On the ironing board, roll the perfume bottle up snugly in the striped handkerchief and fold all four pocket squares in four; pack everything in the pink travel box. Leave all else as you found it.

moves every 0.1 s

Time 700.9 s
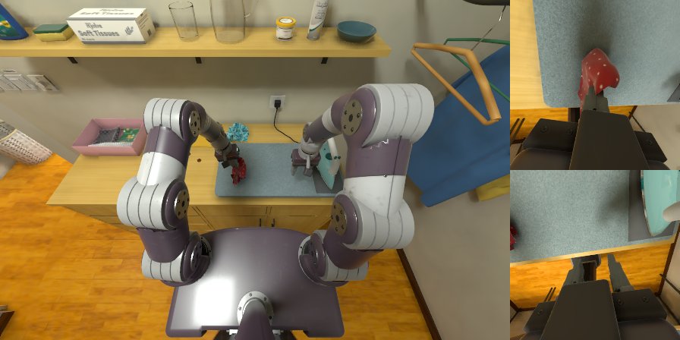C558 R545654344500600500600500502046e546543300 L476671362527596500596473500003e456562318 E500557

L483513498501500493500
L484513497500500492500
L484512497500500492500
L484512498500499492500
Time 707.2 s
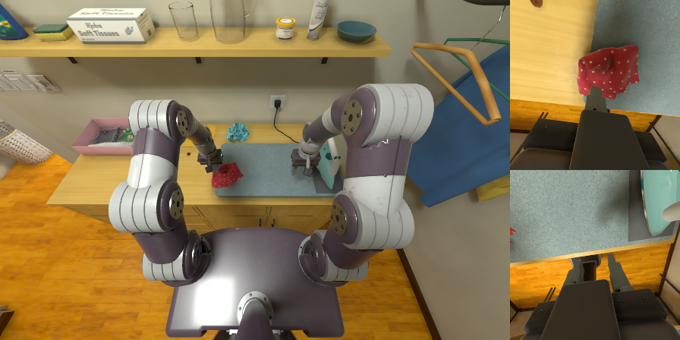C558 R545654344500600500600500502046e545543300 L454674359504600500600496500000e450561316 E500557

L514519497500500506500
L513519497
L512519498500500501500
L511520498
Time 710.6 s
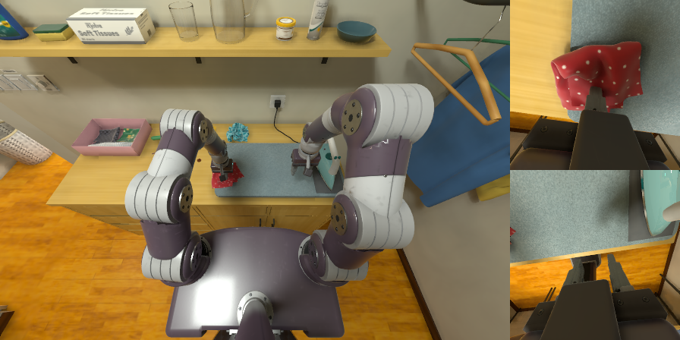C558 R545654344500600500600500502046e546543300 L462690358500600499600500500000e458572323 E500557

hold
L499500499
L499500499
L500501499
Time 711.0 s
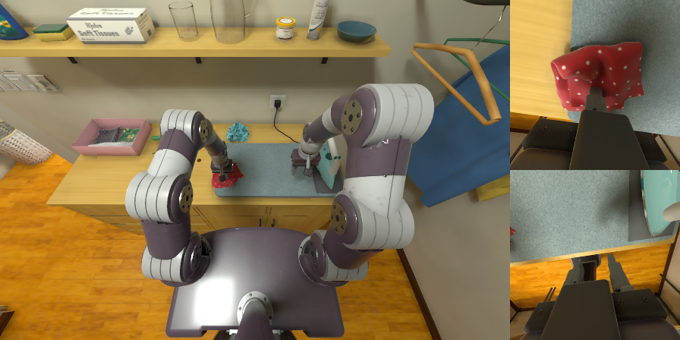C558 R545654344500600500600500502046e546543300 L462690358500600499600500500000e458572323 E500557

hold
L500500499
L500499499
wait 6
L499498499
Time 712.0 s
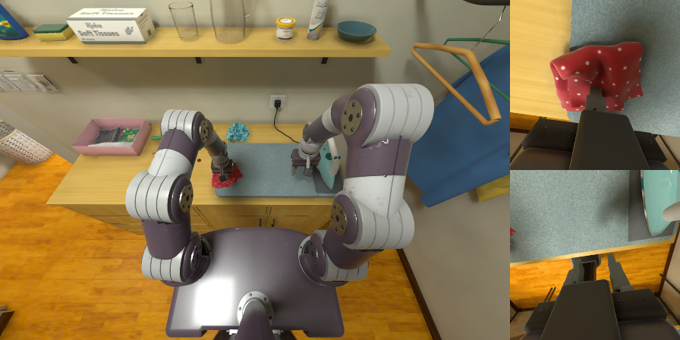C558 R545654344500600500600500502046e546543300 L462690358500600499600500500000e458573324 E500557

L498498498
L496499496
L495499495
L495499496
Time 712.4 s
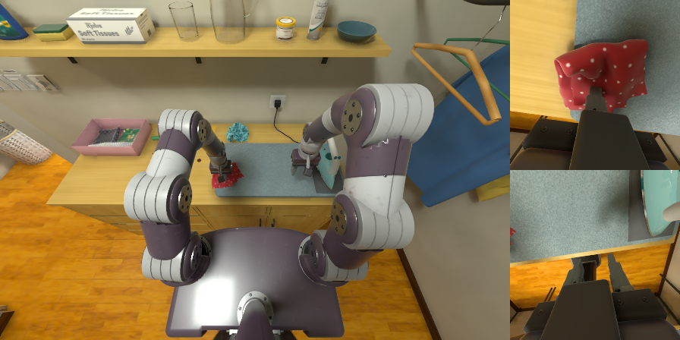C558 R545654344500600500600500502046e546543300 L460690357500600500600500500000e457572323 E500557

L495499496
L495499496
L495499496
L495499496
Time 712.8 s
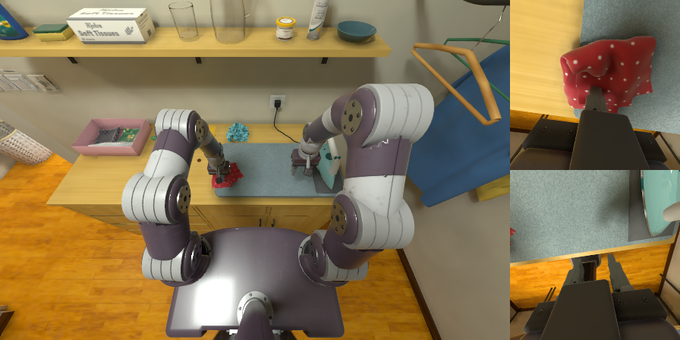C558 R545654344500600500600500502046e546543300 L458690356500600499600500500000e456571323 E500557

L495499496
L495499496
L495499496
L495499496
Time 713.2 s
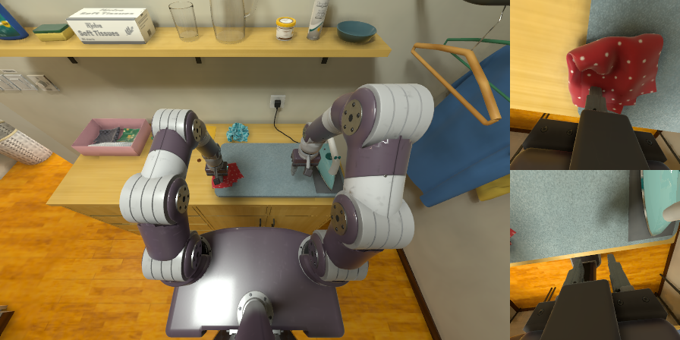C558 R545654344500600500600500502046e546543300 L456690355500600500600500500000e454571322 E500557

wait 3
L500500499
hold
L500500499
L500500499
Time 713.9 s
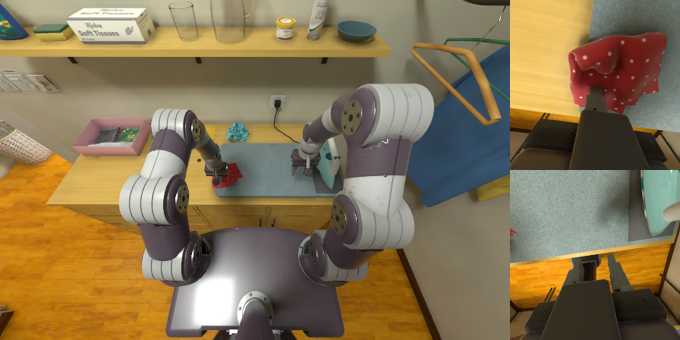C558 R545654344500600500600500502046e546543300 L455690354500600499600500500000e454571322 E500557

L499500498
L498500496
L497500495
L496500495
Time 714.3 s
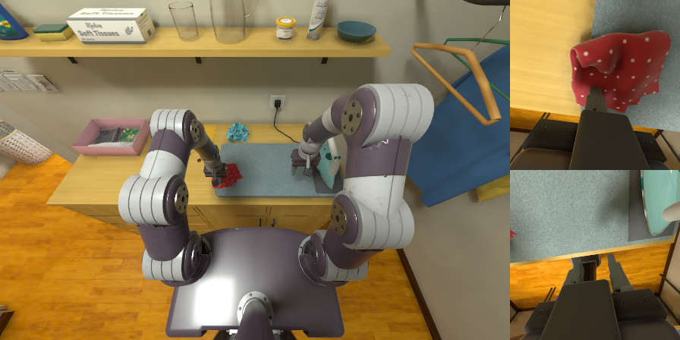C558 R545654344500600500600500502046e546543300 L454690353500600500600500500000e453571322 E500557

L496500495
L496500495
L496499494
L496500494
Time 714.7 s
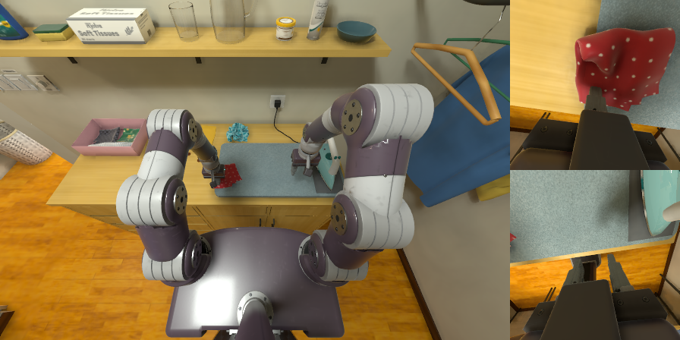C558 R545654344500600500600500502046e546543300 L453690351500600500600500500000e452570321 E500557

L496500495
L496500495
L496500495
L496500494
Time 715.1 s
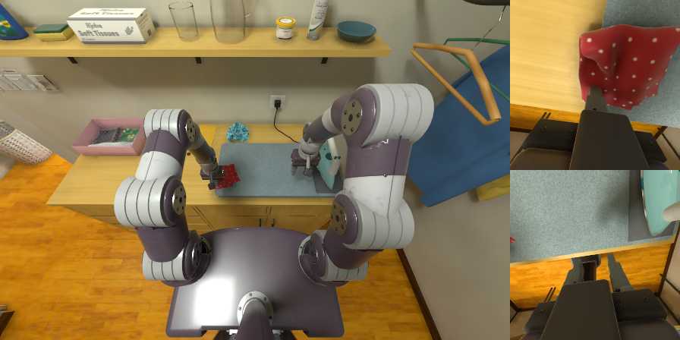C558 R545654344500600500600500502046e546543300 L451690350500600500600500500000e451570321 E500557

L497500495
hold
hold
hold
L500488499
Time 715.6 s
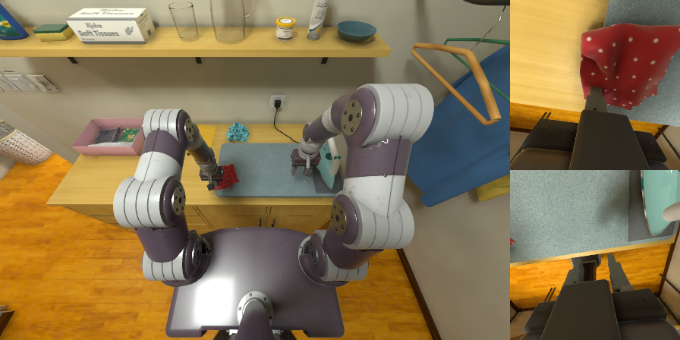C558 R545654344500600500600500502046e546543300 L451690349500600500600500500000e451569320 E500557

L501476500
L500472502501499497500
L500473504501500494500
L497474508500500492500
